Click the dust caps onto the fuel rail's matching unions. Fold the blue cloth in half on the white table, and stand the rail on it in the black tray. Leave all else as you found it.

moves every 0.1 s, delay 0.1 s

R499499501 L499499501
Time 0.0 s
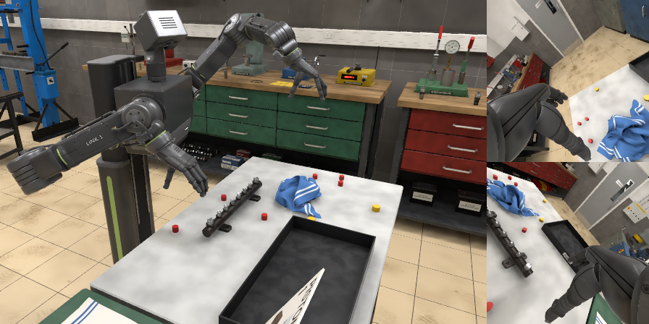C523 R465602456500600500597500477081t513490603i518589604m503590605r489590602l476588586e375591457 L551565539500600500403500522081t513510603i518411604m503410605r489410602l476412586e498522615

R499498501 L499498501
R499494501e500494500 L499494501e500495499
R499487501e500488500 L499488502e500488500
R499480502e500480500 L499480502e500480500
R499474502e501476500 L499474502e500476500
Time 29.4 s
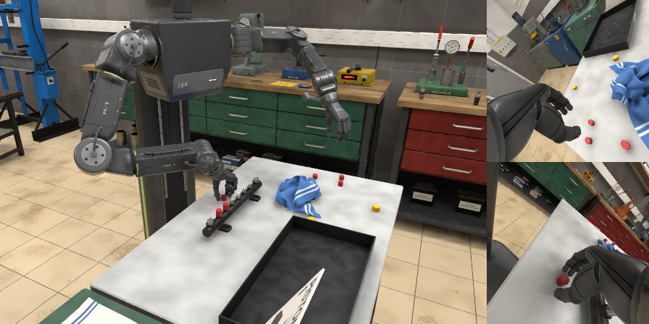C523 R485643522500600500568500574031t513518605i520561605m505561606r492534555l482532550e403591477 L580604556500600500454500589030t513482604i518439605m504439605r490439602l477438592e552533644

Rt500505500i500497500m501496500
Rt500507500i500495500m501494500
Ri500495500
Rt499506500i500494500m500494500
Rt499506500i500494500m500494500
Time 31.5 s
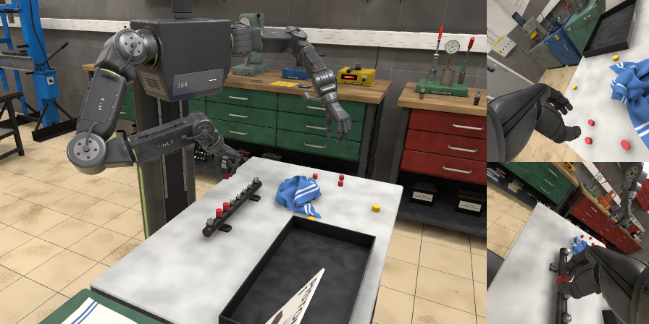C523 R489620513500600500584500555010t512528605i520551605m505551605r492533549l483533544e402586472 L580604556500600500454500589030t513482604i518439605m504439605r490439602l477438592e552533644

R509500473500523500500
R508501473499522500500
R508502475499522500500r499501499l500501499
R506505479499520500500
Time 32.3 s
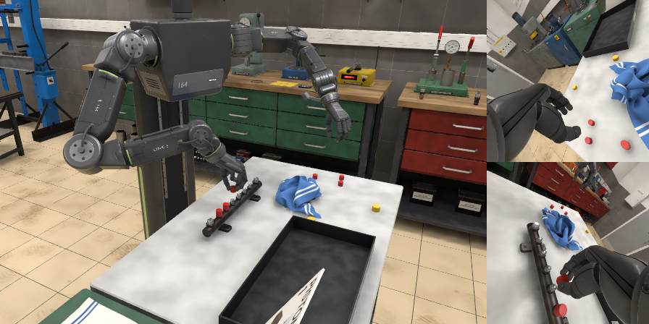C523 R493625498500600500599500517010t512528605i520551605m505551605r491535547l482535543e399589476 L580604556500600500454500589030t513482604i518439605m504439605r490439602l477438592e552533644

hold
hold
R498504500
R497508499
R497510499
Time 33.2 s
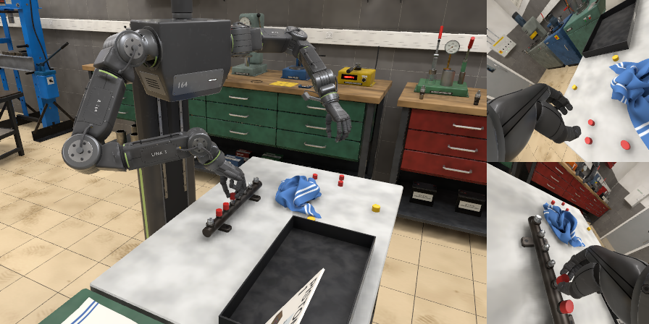C523 R493629498500600500599500517010t512528605i520551605m505551605r491535547l482535543e397589477 L580604556500600500454500589030t513482604i518439605m504439605r490439602l477438592e552533644

hold
Rt500510497m501496499r500501500
hold
hold
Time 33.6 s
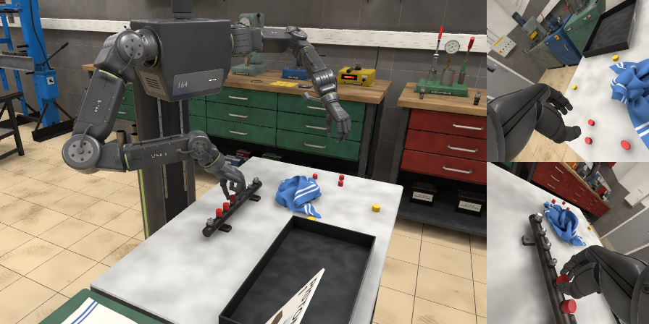C523 R493631498500600500599500517010t512528605i520551605m505551606r491535547l482535543e397589477 L580604556500600500454500589030t513482604i518439605m504439605r490439602l477438592e552533644

R499503500t502515495i498492497m499493497
R499507500t503522491i498489495m499490495
R499510500i498488496m499489495
R499510500t504522491i498489496
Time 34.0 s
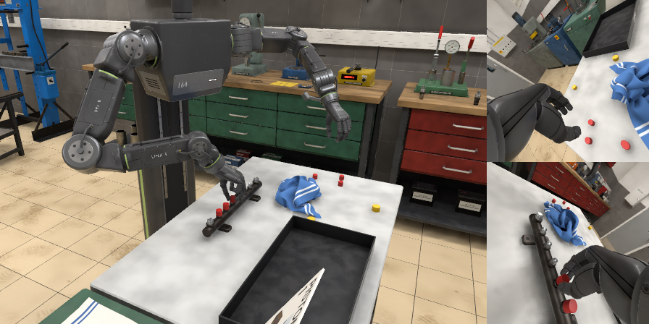C523 R493632498500600500599500517009t511529605i520550605m505551605r492536547l482535543e397589477 L580604556500600500454500589030t513482604i518439605m504439605r490439602l477438592e552533644

hold
hold
R499506500
hold
hold
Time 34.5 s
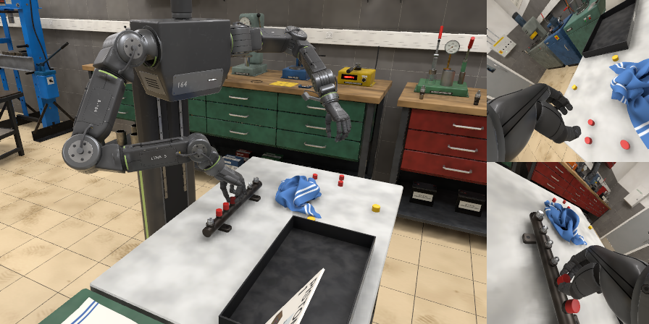C523 R493633498501600500599499517009t511528605i520549605m505550605r492536547l482535543e397589478 L580604556500600500454500589030t513482604i518439605m504439605r490439602l477438592e552533644

R498503500t504518494i498493498m500494498
R499500500t504515495i499494498m500495499
R499497500t504512496i499495498m500496499
R499495500t503511497i499496499m500497499
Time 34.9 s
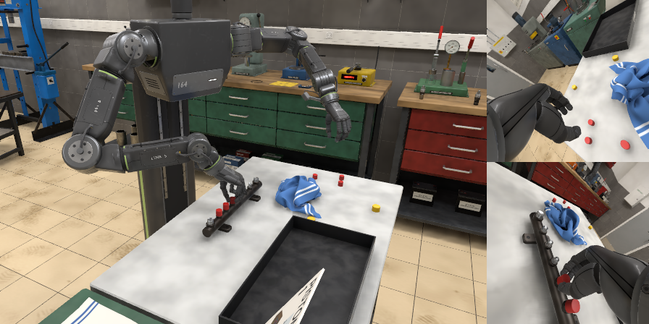C523 R493632498500600500599500517009t512528605i520550605m505550605r492536547l482535543e397589477 L580604556500600500454500589030t513482604i518439605m504439605r490439602l477438592e552533644

Rt503510497
Rt502509498i499497499
Rt502508498m500497499r500500501l500500501
hold
Rt502508498r500500502l500500502
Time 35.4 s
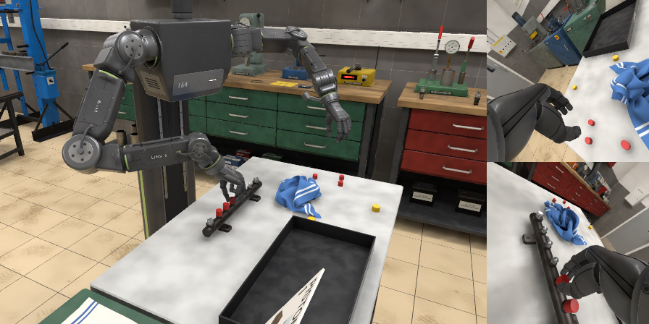C523 R493632498500600500599500517011t512527605i520551605m505551606r492536549l482535544e397589477 L580604555500600500454500589030t513482604i518439605m504439605r490439602l477438592e552533644

Rt502506498i500498499m500498499l500500501
R499496500t501502500i500499500m500499500r500500499l500500499
R499493500t500499500i500501500m500501500l500500499
R499489501t500499500m500501500
R500484501t500499500i500502500m500502500
R508475499t500498500i500503500m500503500
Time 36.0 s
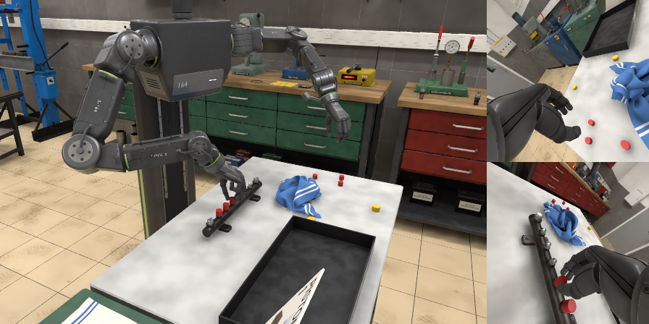C523 R493629498500600500599500517014t512526605i520552605m505552606r492535547l481535544e398589476 L580604556500600500454500589030t513482604i518439605m504439605r490439602l477438592e552533644

R518468496500501500500t500493499i500508500m500507499r500499503l500500501
R535473494500502500500t500488499i500512500m500511499l501498503
R549486492500503500500t501490499i500509500r500499506
R558495490500504500500l500499502
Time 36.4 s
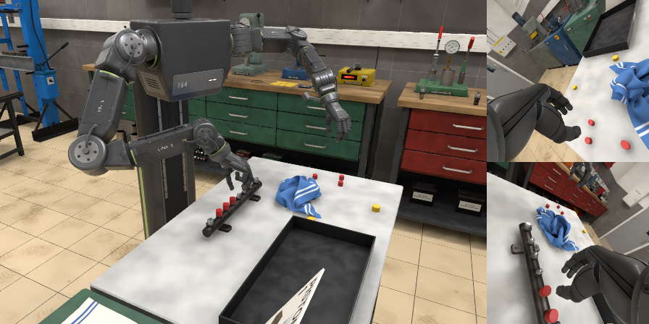C523 R501620496500600500599500516031t512518605i520562605m505561605r492534550l482533545e410590474 L580604555500600500454500589030t513482604i518439605m504439605r490439602l477438592e552533644

R560498490500504500500t500498500l500500502
R560499490500504500500r500500502
R560499490500504499500
R561499490500504499500l500500501
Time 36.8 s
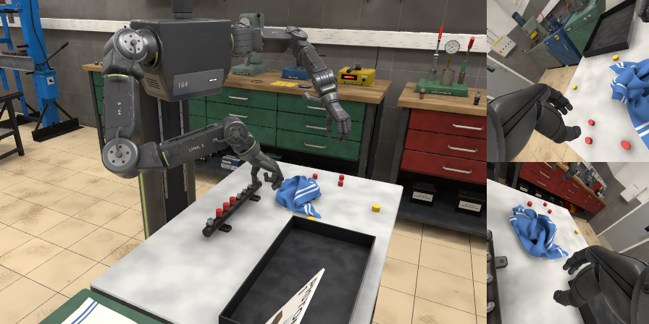C523 R522620492499600500599501511038t512514604i520564605m505564605r492534554l482533548e430591476 L580604556500600500454500589030t513482604i518439605m504439605r490439602l477438592e552533644

R560501490500504499500r500500501l500500501e555486506
R557509490499504499500l500500501e552482504
R551517490499504499500l501500501e545483508
R535526493l501500501e531491511
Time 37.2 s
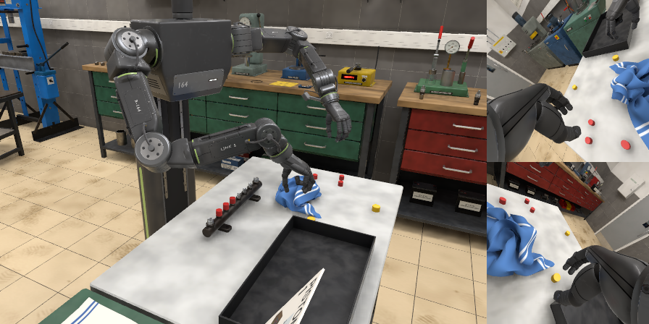C523 R544622488499600501600501507038t512514604i520564605m505564605r492534555l482533549e449585478 L580604556500600500454500589030t513482604i518439605m504439605r490439602l477438592e552533644

R518528496499502498500
R505521498l500500501
R499511499
hold
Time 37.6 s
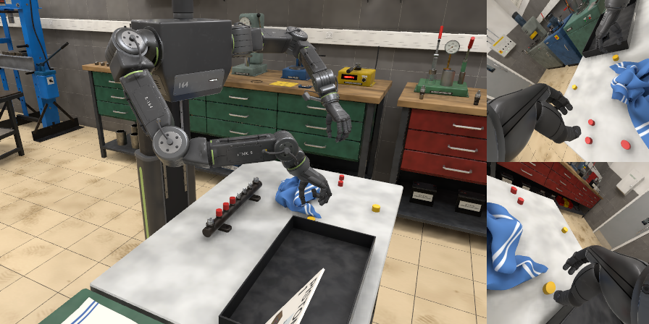C523 R551630487500600500600500504038t512514604i520564605m505564605r492534555l482533550e453585481 L580604556500600500454500589030t513482604i518439605m504439605r490439602l477438592e552533644

hold
R499500500500500500500
hold
hold
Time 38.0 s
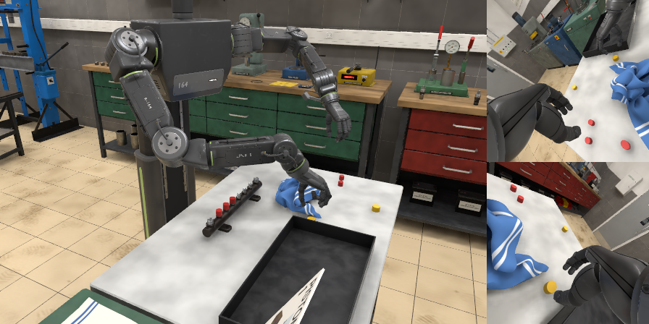C523 R551630487500600500600500504038t512514604i520564605m505564605r492534555l482533550e453585481 L580604556500600500454500589030t513482604i518439605m504439605r490439602l477438592e552533644

R499512500
R499525500
R498534500
R498532499
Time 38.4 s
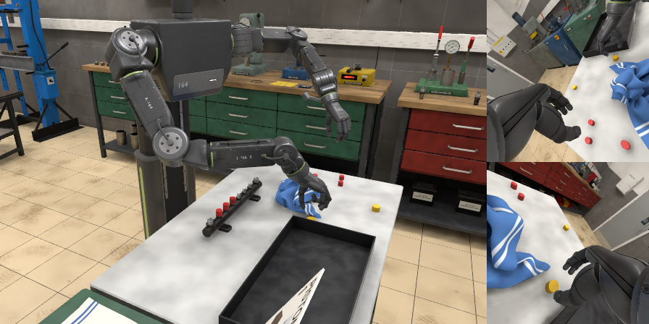C523 R551637487500600500600500504038t512514604i520564605m505564605r492534555l482533550e454586483 L580604556500600500454500589030t513482604i518439605m504439605r490439602l477438592e552533644

R498521499
hold
R498502500
hold
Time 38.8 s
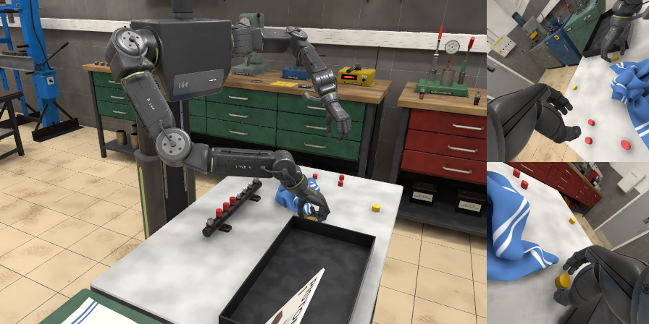C523 R551643486500600500600500504038t512514604i520564605m505564605r492534555l482533550e454587484 L580604556500600500454500589030t513482604i518439605m504439605r490439602l477438592e552533644

hold
Rt500505500i500495500m500495500
hold
Rt500505500i500495500m500495500
R499499500t500504500i500495500m500495500
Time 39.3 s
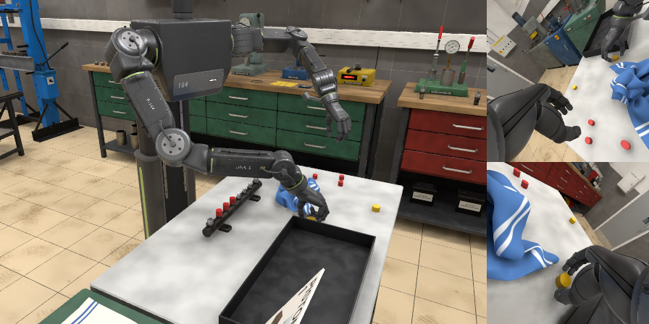C523 R551643486500600500600500504030t512518604i520560605m505560605r492534555l482533550e454587484 L580604556500600500454500589030t513482604i518439605m504439605r490439602l477438592e552533644

Rt500504500i500495500m500495500
Rt500504500i500495500m500495500
Rt500504500i500494500m500495500
Rt500504500i500494500m500495500
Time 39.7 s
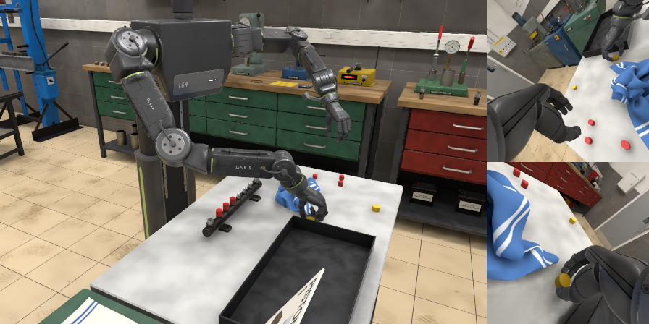C523 R551643486500600500600500504021t513522605i520555605m505555605r492534555l482533550e454587484 L580604556500600500454500589030t513482604i518439605m504439605r490439602l477438592e552533644

Rt500499500i500494500m500500499
Rt500505499i499498499m500498499
Rt501510497i499498498m500497498r500500498l500500498
Ri499499499l501500498
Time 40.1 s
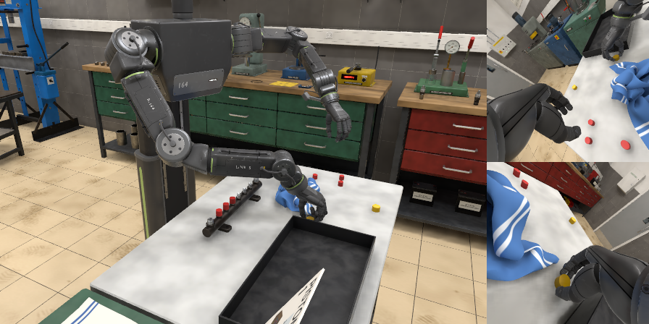C523 R551643486500600500600500504019t512521605i520552606m505554605r492534555l482533550e454587484 L580604556500600500454500589030t513482604i518439605m504439605r490439602l477438592e552533644

R499492500t501508498m500497499r500500497
R499479500t501506499i500497499l501500498
R499463500i499496499m500496499r500500498l500500498
R498450500r500500498l500500498
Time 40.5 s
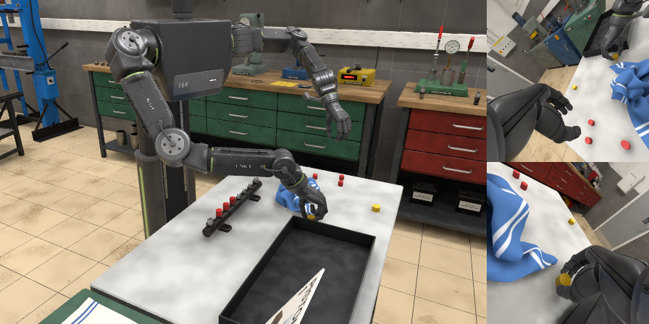C523 R551639486500600500600500504018t513523604i520553605m505554605r492534553l483533547e453587483 L580604556500600500454500589030t513482604i518439605m504439605r490439602l477438592e552533644

R489448498t501508498r500500498l500500498
R474454494t501509498i500496499m500496499r500500498
R458469490r500500498l500501498
R446484487m500495498r500500498
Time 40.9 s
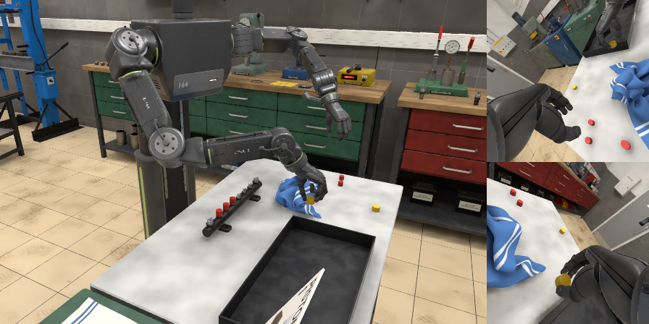C523 R546622485501600499600500504017t513523604i520553605m506554605r492534550l482533545e446586476 L580604556500600500454500589030t513482604i518439605m504439605r490439602l477438592e552533644

R440494486t500509498r500501498
R438499485
R439500486e442497483
R439501485r499501499l500501499
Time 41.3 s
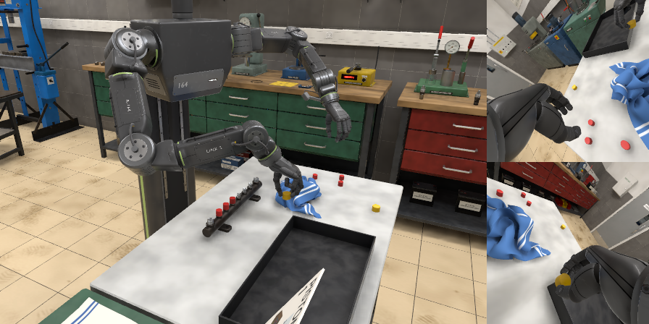C523 R526619481501600499600499504017t513523604i520552605m506553605r492535548l482534544e427587470 L580604555500600500454500589030t513482604i518439605m504439605r490439602l477438592e552533644

R439501485
R438501485
R438500485
R438500486
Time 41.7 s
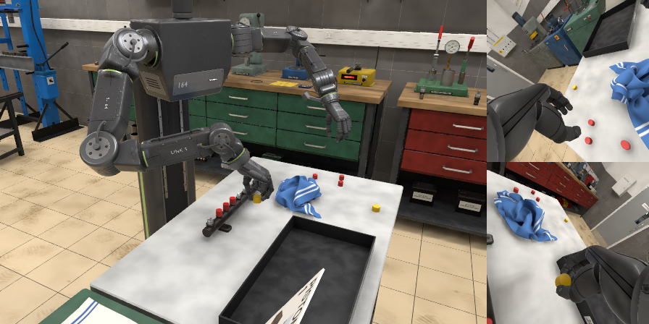C523 R502619475501600499600499504017t512523604i520552605m506553605r491535547l482535543e405583467 L580604556500600500454500589030t513482604i518439605m504439605r490439602l477438592e552533644

R439502486
R441504486
R452509488
R468516493
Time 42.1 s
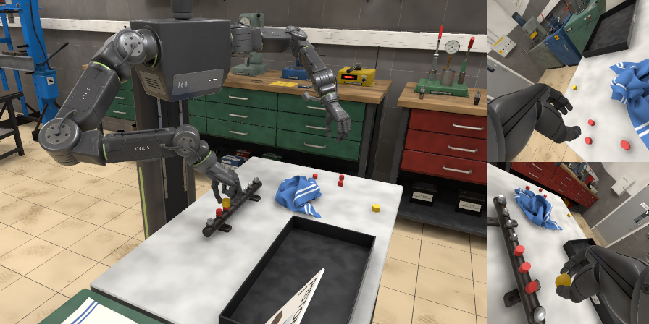C523 R484620471500600499600500504017t512523604i520552605m506553605r491535547l482535543e385572466 L580604555500600500454500589030t513482604i518439605m504439605r490439602l477438592e552533644

R484518496
hold
R498505500
hold
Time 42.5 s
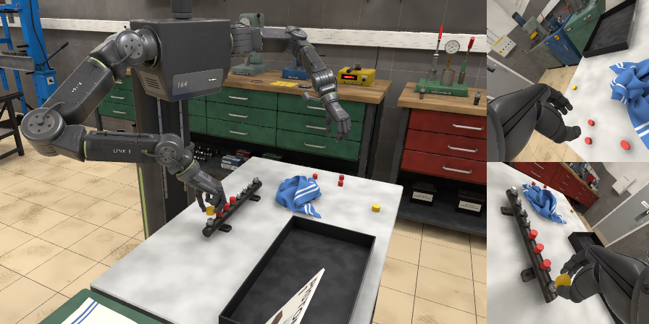C523 R479625470500600500600500505017t512523604i520552605m506553605r491535547l482535543e382570467 L580604555500600500454500589030t513482604i518439605m504439605r490439602l477438592e552533644

hold
hold
R498504500
R499508500t502509498m499495498r500501499
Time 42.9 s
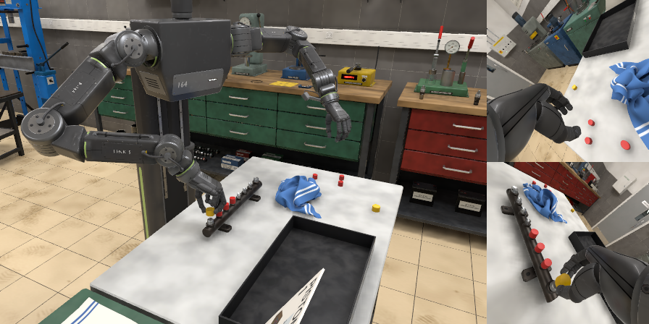C523 R478626470500600500600500505017t512523604i520552605m506553605r491535547l482535543e382571467 L580604555500600500454500589030t513482604i518439605m504439605r490439602l477438592e552533644

R499510500
R499508501
R499508501
R499507501
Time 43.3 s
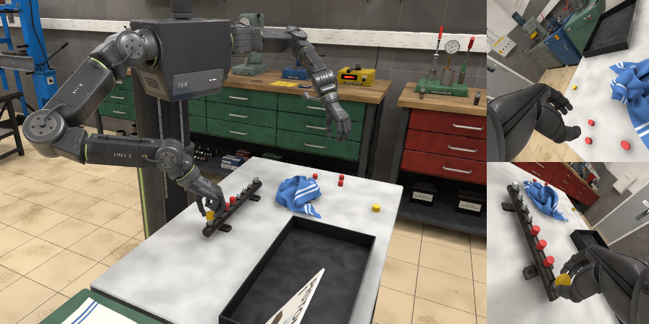C523 R478629470500600500600500504017t514523604i520552605m505553605r491536547l482535543e382572468 L580604555500600500454500589030t513482604i518439605m504439605r490439602l477438592e552533644

R499505500
hold
hold
Rt500509498
hold
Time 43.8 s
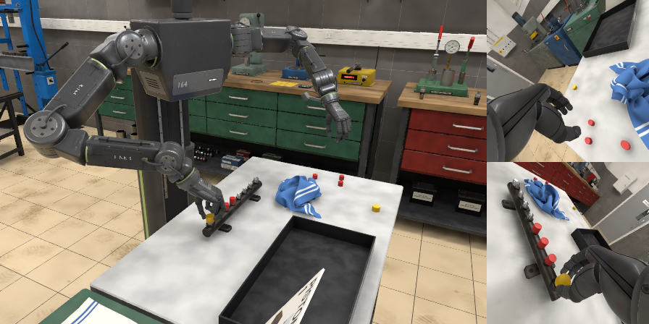C523 R478630470500600500600500505017t513523604i520552605m505553605r491536547l482535543e382572468 L580604555500600500454500589030t513482604i518439605m504439605r490439602l477438592e552533644

R499500501t500511497i499495498m500494497
R499503501t501518494i498492497m500491496r500500501
R499507501t501521493i498490497m500490496
R499509500m500490496
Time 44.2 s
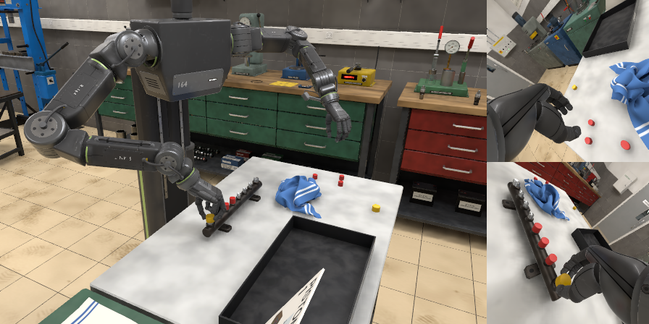C523 R478632470500600500600500505016t513524604i520552605m505553605r491536548l482535543e382573468 L580604555500600500454500589030t513482604i518439605m504439605r490439602l477438592e552533644

R499510500r500500499
Rm499489496
hold
hold
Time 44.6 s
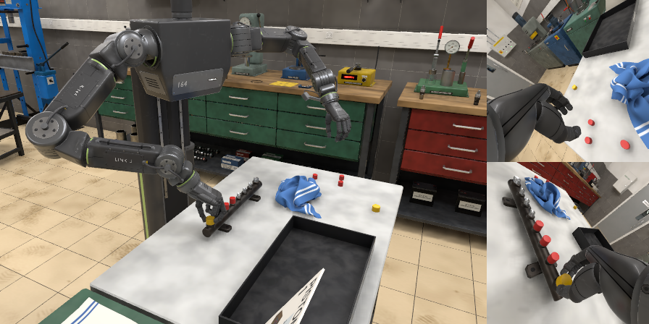C523 R479633470500600500600500505015t513524604i520550605m505552604r491536547l482535543e383573469 L580604556500600500454500589030t513482604i518439605m504439605r490439602l477438592e552533644

R498502500t502518494i499493498m500491497
R498499499t501514496i499495499m500493498
R498497499t501511497i499497499m500495498
R499495500t500509498i499497499m500495498
R499495500t500508498m500496498
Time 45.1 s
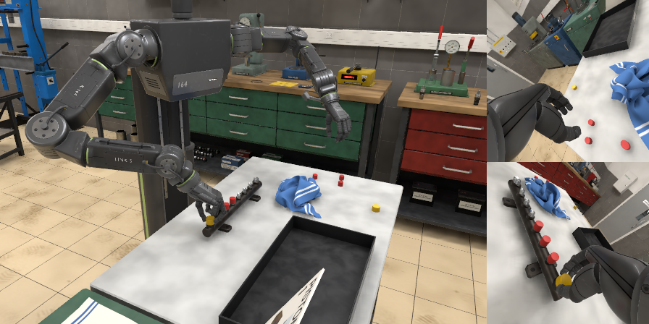C523 R478632470500600500600500505016t513524604i520552606m505553605r491536547l482535543e383573468 L580604555500600500454500589030t513482604i518439605m504439605r490439602l477438592e552533644

Rt499504499i500499499m500497499r500500501
Rr500499502l500499502
Rr500499503
hold
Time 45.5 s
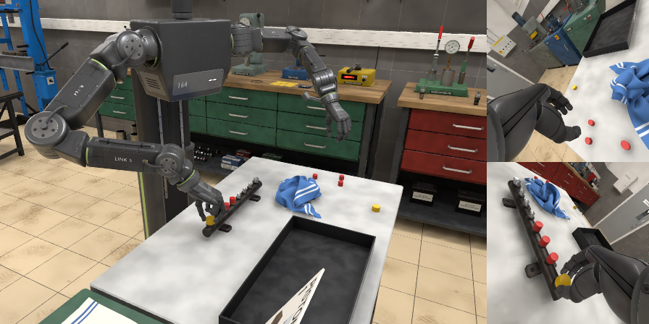C523 R478632470500600500600500505018t512523605i520553605m505554606r491535548l482534544e382573468 L580604555500600500454500589030t513482604i518439605m504439605r490439602l477438592e552533644

hold
Lt500503501i500496501m500498501r500501500
Lt500512502i501487502m500491502r500512494l501504499
Lt500521500i502477500m501481501r501525479l503518491
Lt500524498i502477498m502476500r502526462l506530474
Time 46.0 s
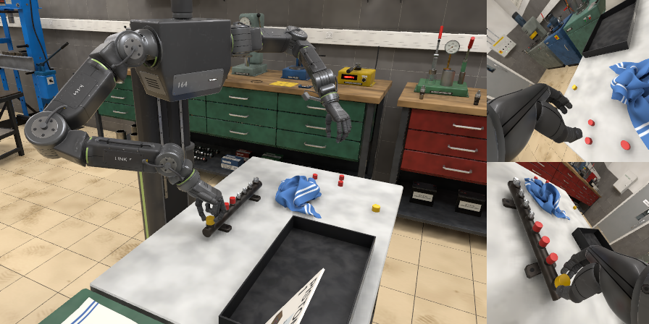C523 R478632470500600500600500505018t512523605i520553605m505554606r491535550l482534545e382573468 L580604555500600500454500589051t513492606i518427607m504431607r490451595l478444590e552533644

Lt500518497m502480498r501515464l505524462
Li501492498r501505477l502511468
Lm500495499r500500491l500501485
Lr500500498l500500497
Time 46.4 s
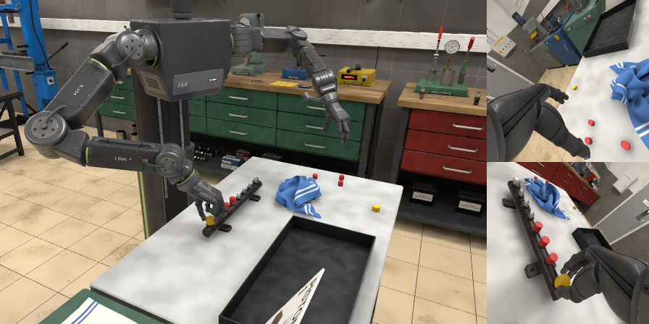C523 R478632470500600500600500505018t512523605i520553605m505554606r491535550l482534545e382573468 L580604555500600500454500589081t513510603i520411604m505411605r491467559l482468552e552533644

Lr500500498l500500498
hold
R499497500t500503500i500499500m500498499l500500501 L497502502500502500500t500490501i500505501m500505500r500499497l500499498
R499496500t500501500i500499500m500499500l500500501 L493508504500507500500t500485501i500511501m500511500
R499492500t500499500i500501500m500501500l500500499 L488515507500513500500t500484501i500513501m500512500
R499488501t500498500i500502500m500502500l500500499 L484521510500517500500t500487500i500512500m500512500
